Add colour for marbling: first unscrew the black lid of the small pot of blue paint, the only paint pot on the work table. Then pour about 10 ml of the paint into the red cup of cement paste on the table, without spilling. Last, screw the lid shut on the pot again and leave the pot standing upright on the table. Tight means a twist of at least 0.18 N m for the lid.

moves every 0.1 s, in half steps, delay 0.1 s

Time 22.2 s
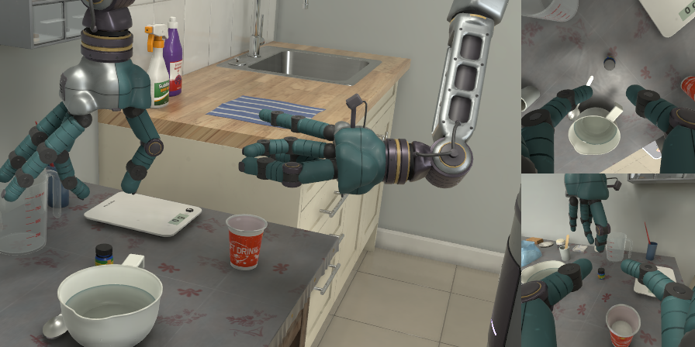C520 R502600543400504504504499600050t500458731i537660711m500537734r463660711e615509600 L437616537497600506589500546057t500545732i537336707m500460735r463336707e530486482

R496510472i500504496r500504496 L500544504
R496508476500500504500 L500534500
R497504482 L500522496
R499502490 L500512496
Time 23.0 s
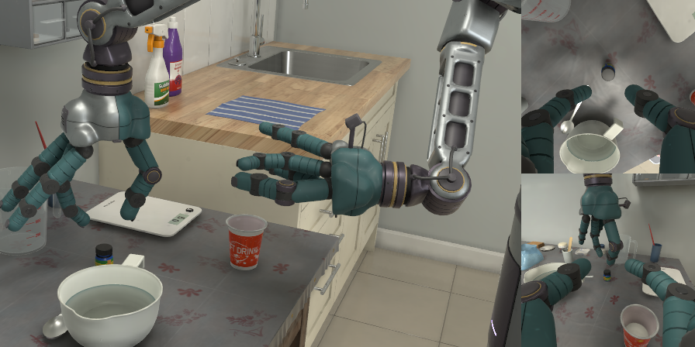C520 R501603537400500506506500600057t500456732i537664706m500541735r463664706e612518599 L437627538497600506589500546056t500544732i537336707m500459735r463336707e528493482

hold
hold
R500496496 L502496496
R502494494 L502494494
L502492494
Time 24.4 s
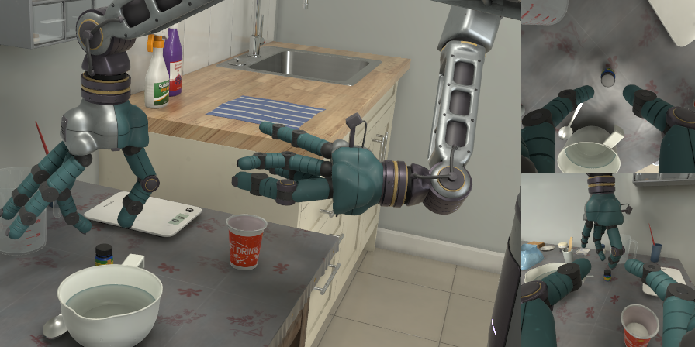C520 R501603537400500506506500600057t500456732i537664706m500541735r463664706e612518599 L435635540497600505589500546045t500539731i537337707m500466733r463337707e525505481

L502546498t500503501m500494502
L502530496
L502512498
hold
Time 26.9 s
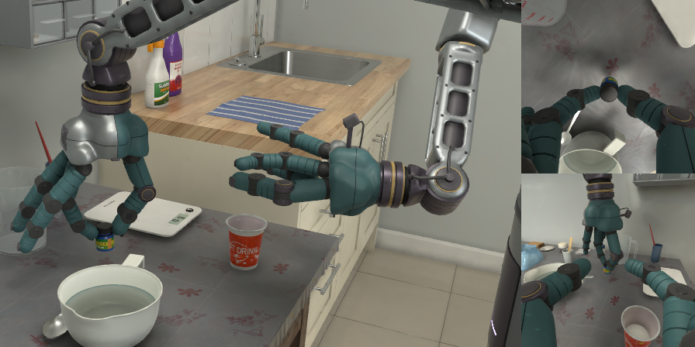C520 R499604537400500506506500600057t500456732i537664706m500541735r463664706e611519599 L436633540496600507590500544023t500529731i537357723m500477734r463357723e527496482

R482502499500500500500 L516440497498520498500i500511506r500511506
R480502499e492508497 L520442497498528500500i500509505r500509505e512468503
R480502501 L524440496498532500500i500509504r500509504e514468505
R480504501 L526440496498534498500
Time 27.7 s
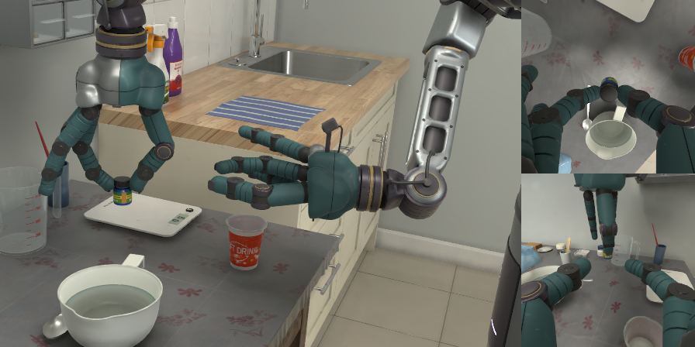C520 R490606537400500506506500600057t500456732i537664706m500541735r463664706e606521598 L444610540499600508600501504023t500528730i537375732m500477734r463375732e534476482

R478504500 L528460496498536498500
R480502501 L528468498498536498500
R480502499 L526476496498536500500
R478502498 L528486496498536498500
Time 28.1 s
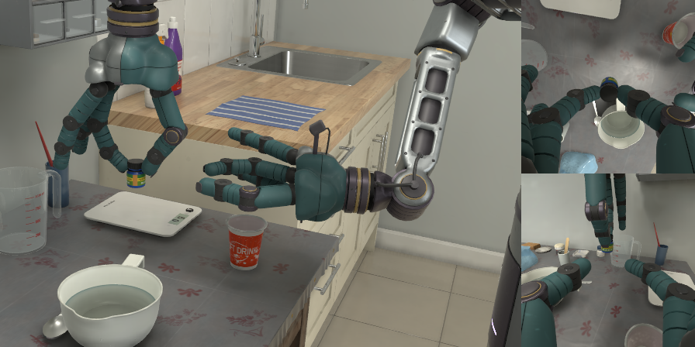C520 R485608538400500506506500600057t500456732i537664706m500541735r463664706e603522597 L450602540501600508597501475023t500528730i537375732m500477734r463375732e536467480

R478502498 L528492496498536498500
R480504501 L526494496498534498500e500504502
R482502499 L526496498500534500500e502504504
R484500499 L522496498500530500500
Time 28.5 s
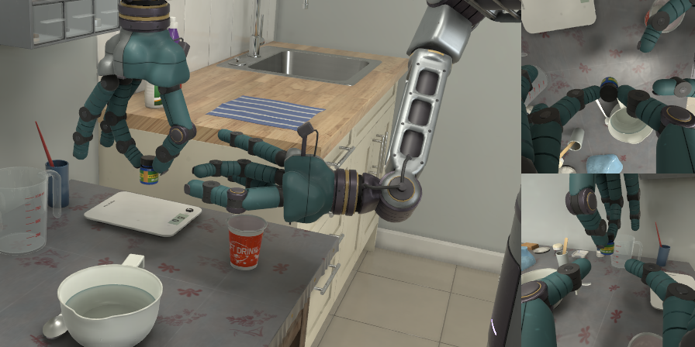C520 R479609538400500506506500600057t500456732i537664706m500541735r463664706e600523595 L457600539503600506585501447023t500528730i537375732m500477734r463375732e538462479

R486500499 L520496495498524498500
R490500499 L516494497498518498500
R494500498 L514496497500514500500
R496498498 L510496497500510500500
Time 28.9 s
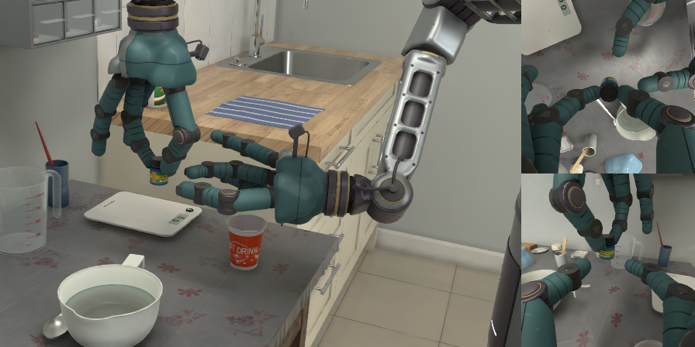C520 R476610539400500506506500600057t500456732i537664706m500541735r463664706e598524595 L461600539505600505574500432023t500528730i537375732m500477734r463375732e539460478

L506496496500506500500
hold
R500498498
L502496498
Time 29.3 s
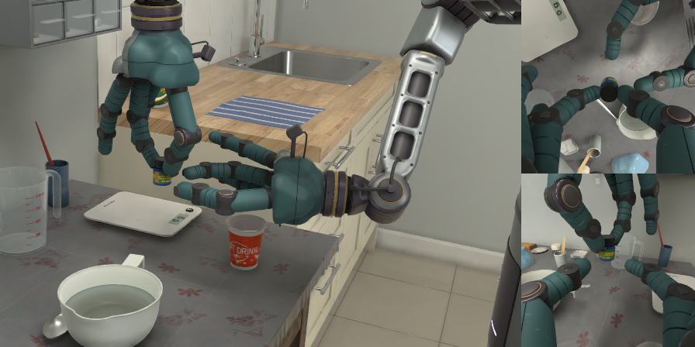C520 R476610539400500506506500600057t500456732i537664706m500541735r463664706e598524595 L462600539505600505571500429023t500528730i537375732m500477734r463375732e539460478

hold
R500494498t500503500m500497500
R488494497i500499501m500496499r500499501 L502496496500502500500
R474494494t500511497i500493506m500483495r500493506
R462494495t500503500i500500501m500497500r500500501e480504493
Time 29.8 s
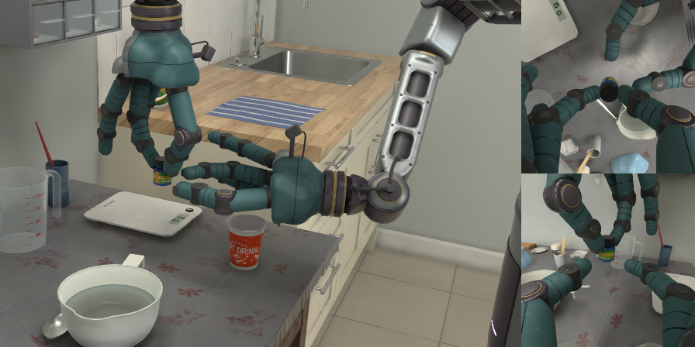C520 R475610539400500506506500600053t500457732i537664706m500540735r463664706e597524594 L462600539505600505570500429023t500528730i537375732m500477734r463375732e539460478

R458494497t500508498i500497503m500489498r500497503e480504493
R464494497t500498501i500504497m500506502r500504497
R474496498t500498501
R488496497i500502498m500507502r500502498
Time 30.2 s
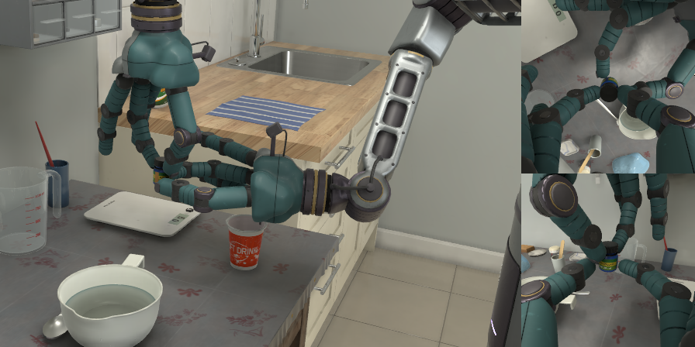C520 R465610538400500506506500600040t500463731i537663708m500532733r463663708e592524592 L462600539505600505570500429023t500528730i537375732m500477734r463375732e539460478

R498496498
hold
hold
Rt500502500m500497500
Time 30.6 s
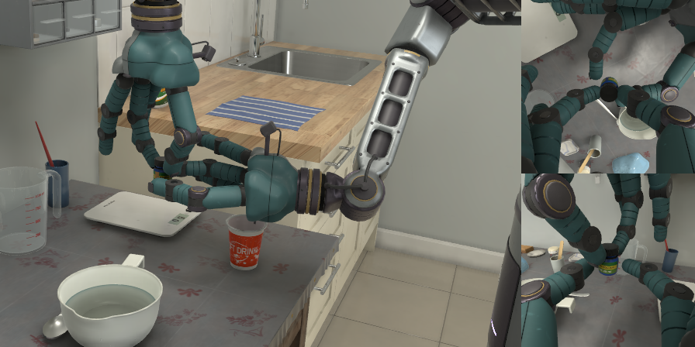C520 R464610538400500506506500600047t500461732i537664707m500536734r463664707e592524592 L462600539505600505570500429023t500528730i537375732m500477734r463375732e539460478

Rt500504500m500495500 L500496498500498500500
R502496498
Rt500504500m500495500
Rt500504500m500495500
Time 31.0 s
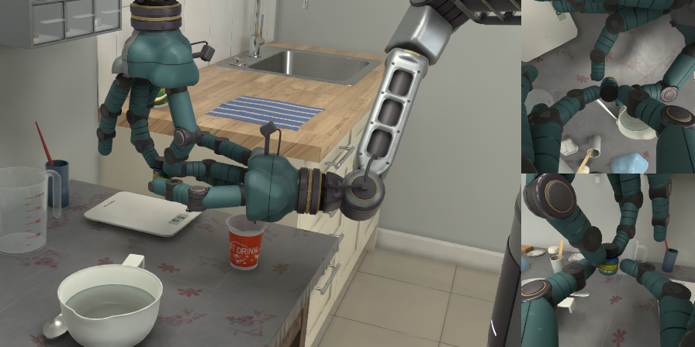C520 R464610539400500506506500600039t500464732i537664707m500532734r463664707e592524592 L462600539505600505571500429023t500528730i537375732m500477734r463375732e539460478

Rt500504500m500495500
Rt500504500m500495500
Rt500504500m500495500
Rt500503499i500499501m500494498r500499501
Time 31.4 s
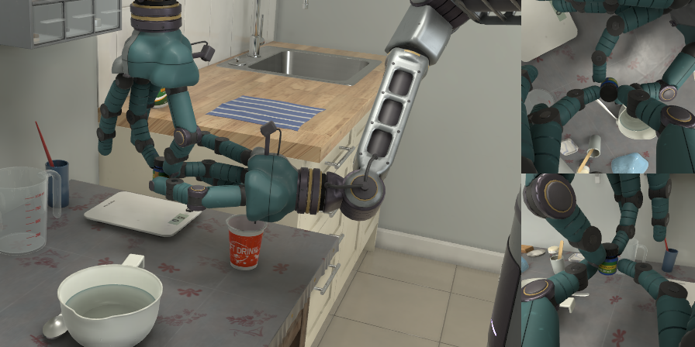C520 R464610539400500506506500600031t500468732i537664707m500528735r463664707e592524592 L462600539505600505571500429023t500528730i537375732m500477734r463375732e539460478

Rt500513496i500493506m500479492r500493506
Rt500522491i500490508m500465484r500490508 L502496496500492500500
Rt500525490i500490508m500461482r500490508 L502496496500484500500
Rt500526490i500490508m500460482r500490508 L502494496502478502500
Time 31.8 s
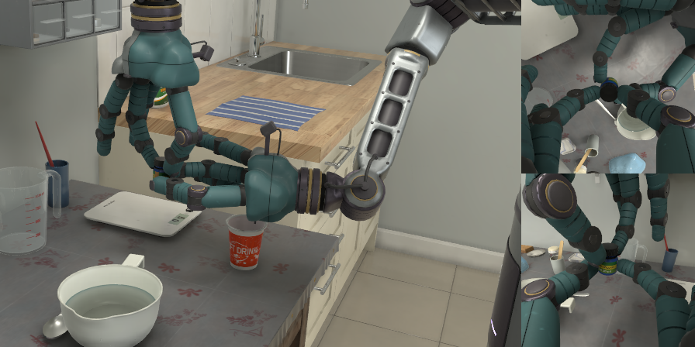C520 R464610539400500506506500600027t500471731i537657713m500526734r463657713e592524592 L462600539505600505574500432023t500528731i537375732m500477734r463375732e539460478

Ri500490507r500490507 L502494496502476502500
Ri500489507m500460481r500489507 L502494496500474502500
R502498498500500500500t500523491i500489507m500459480r500489507 L502496496500472500500
Rt500522491i500489507r500489507 L502496496500472500500
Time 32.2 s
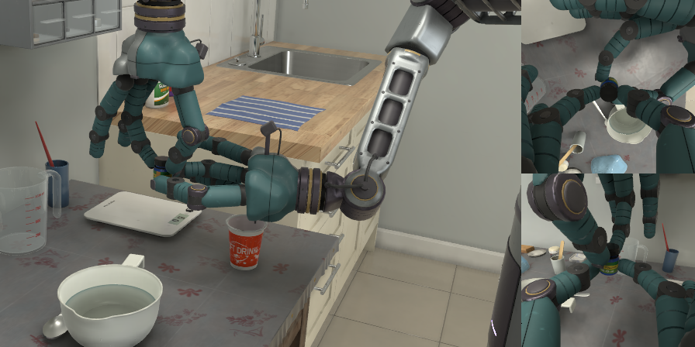C520 R464610538400500505505500600025t500473730i537644722m500527735r463644722e592524592 L462600539502600506585501448023t500528730i537375732m500477734r463375732e541459479

Ri500489506m500457480r500489506 L500496496500472502500
Rt500521492i500489506m500457479r500489506 L500494496500464502500e519512519
Ri500491505r500491505 L502494496500454502500
Rt500520493i500492504m500456478r500492504 L504494496500432504500
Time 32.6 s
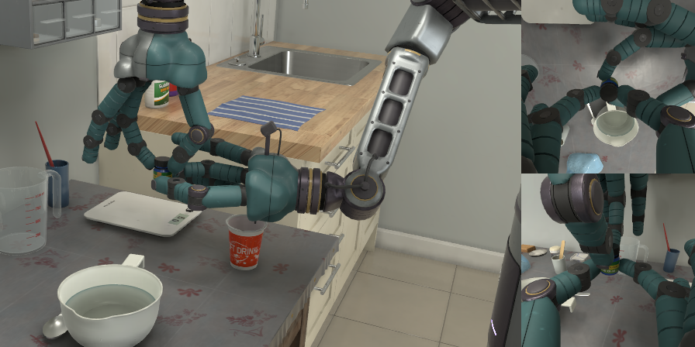C520 R464610538400500504504500600025t500474729i537631729m500528736r463631729e592524592 L462600539500600506596502471023t500528730i537375732m500477734r463375732e545459481

L504496494500410504500
L506494496500402504500e551530540
L506494498500404504500
L506496498500408506500
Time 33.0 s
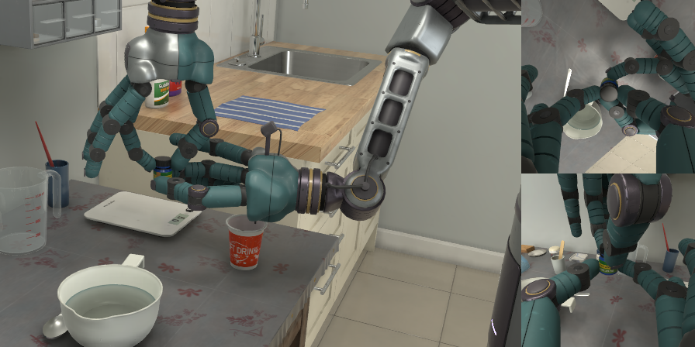C520 R465610538400500505505500600025t500473730i537625732m500527735r463625732e592524592 L462600539494600504593504537023t500528730i537375732m500477734r463375732e554461488

L504494500500410506500e541546537
L504496498500410506500
L504496500500412506500
L504496500502414504500
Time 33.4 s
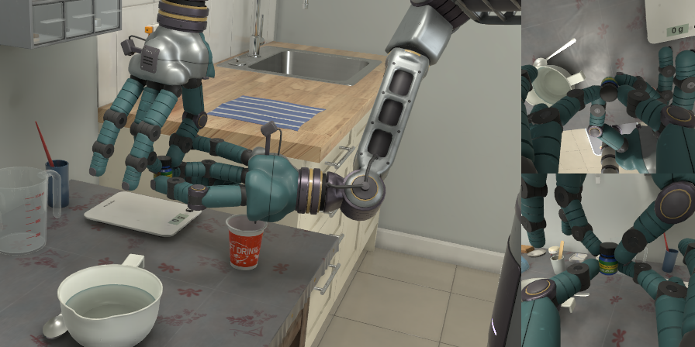C520 R465610538400500505505500600025t500473730i537625732m500526735r463625732e592524592 L463600539490599497546507589023t500528731i537375732m500477734r463375732e564469496

L502496500502412504500e505556520
L502496498500420504500
L502496500500440504500
R500496498 L500496498502462504500
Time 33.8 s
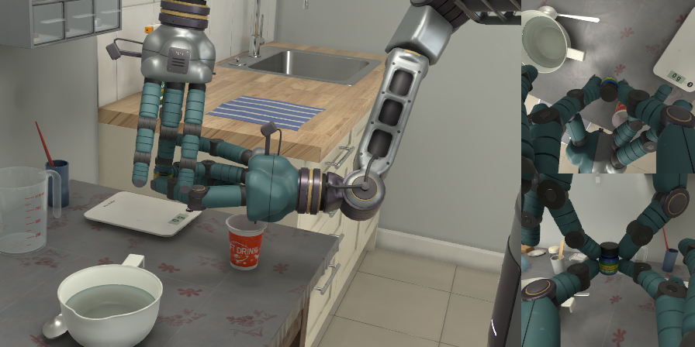C520 R464610539400500506506500600025t500473730i537625732m500526735r463625732e592524592 L463600540491599490480508598023t500528730i537375732m500477734r463375732e567480500

L502496496502484502500
hold
hold
hold
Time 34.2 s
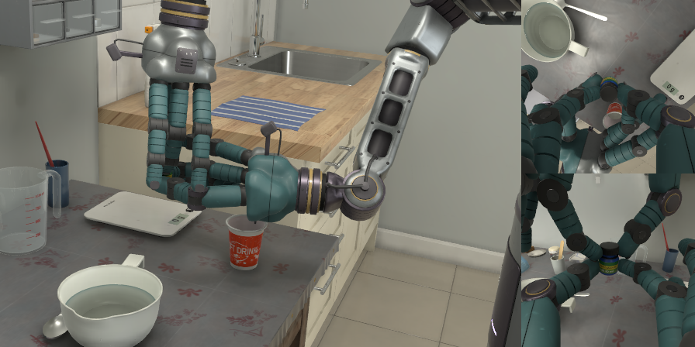C520 R464610538400500505505500600025t500473730i537625732m500526735r463625732e592524592 L463600540491599490472507596023t500528730i537375732m500477734r463375732e567481500

L500496498500498498500t500485495m500524491
L500494498500500498500t500497499m500504499
L500492496500506500500t500501500m500499500
L502490496500512500500t500502500
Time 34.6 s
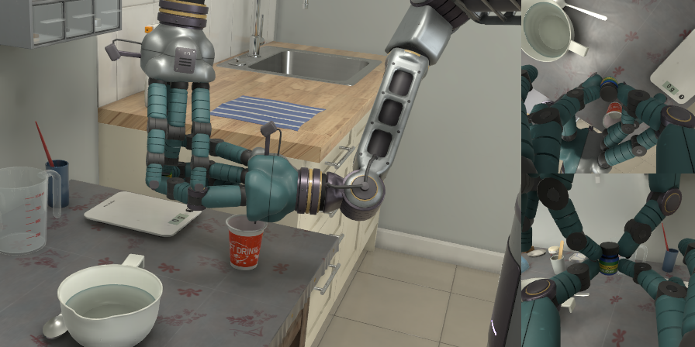C520 R464610539400500505505500600025t500472731i537625732m500526735r463625732e592524592 L463600540491599490474507596026t500530731i537375732m500476735r463375732e567480500

L504490496500522500500m500499499
L502490496498538500500t500502499m500498499
L500492494496566500500t500506500i500487494m500492500r500487494e479456480
L498494494496588498500t500508500i500474486m500492500r500474486e449418454
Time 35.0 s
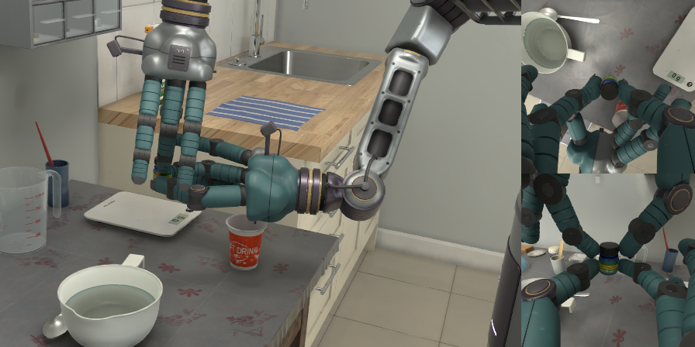C520 R464610539400500506506500600025t500472731i537625732m500526735r463625732e592524592 L463599539489599491506509599032t500533731i537373731m500473734r463373731e566474498

L498494494496598496500t500506501i500474485m500494501r500474485e430414441
R500496496 L498492496496598494500t500501501i500479486r500479486
L500492498496596494500i500485488r500485488
L500494498496596494500i500490491r500490491
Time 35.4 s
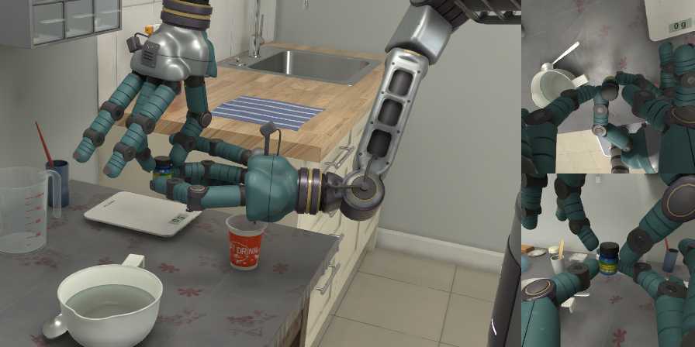C520 R464610538400500506506500600025t500472731i537625732m500526735r463625732e592524592 L462599539488599497573511567043t500538732i537342712m500466735r463342712e555458487

L500494496495598492500i500495495r500495495
L498494496495600492500t500499500i500494494r500494494
L496494496495600492500i500494494r500493494
R502496498 L498496496493600489500
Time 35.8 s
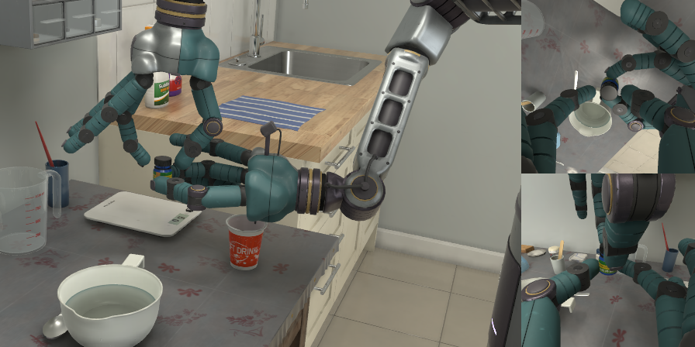C520 R464610538400500506506500600025t500472731i537625732m500526735r463625732e592524592 L462598540491600501600509504042t500537732i537343713m500466735r463343713e547454480

R502496498 L500496498491600489500i500493494r500494494
L500496498491600489500i500493494r500497497
L500498498493586491500r500498498
L500498496494562494500i500497497r500494495
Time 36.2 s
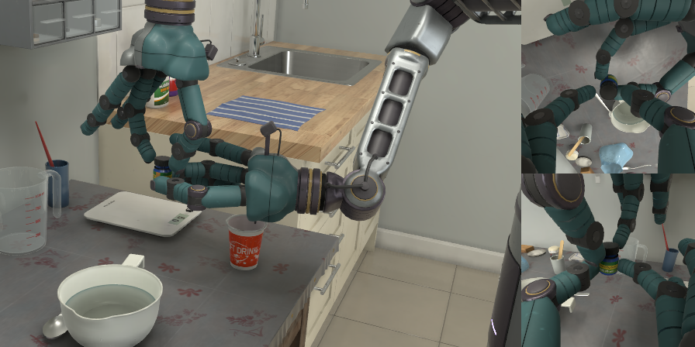C520 R464610539400500506506500600025t500472731i537625732m500526735r463625732e592524592 L462598540499600497569499427042t500536732i537337708m500466735r463340710e533457472

L502496496496534496500
L502496498r500497497
L500496498500500500500
hold
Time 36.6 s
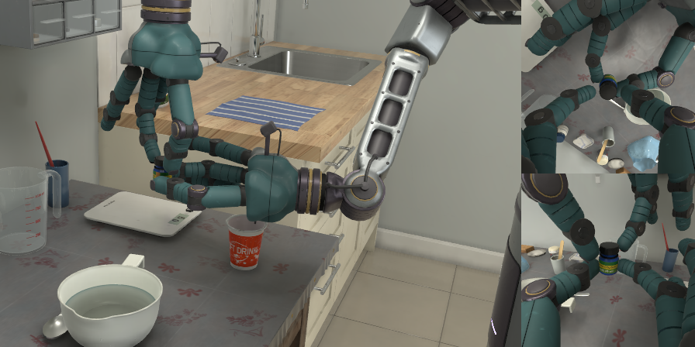C520 R464610538400500506506500600025t500472731i537625732m500526735r463625732e592524592 L462598540500600495556496417042t500536732i537336707m500466735r463335706e530459471

Lt500499500m500501500
L502500496502498502500t500495500m500505500
L502506496e503512510
Lt500495500m500505500
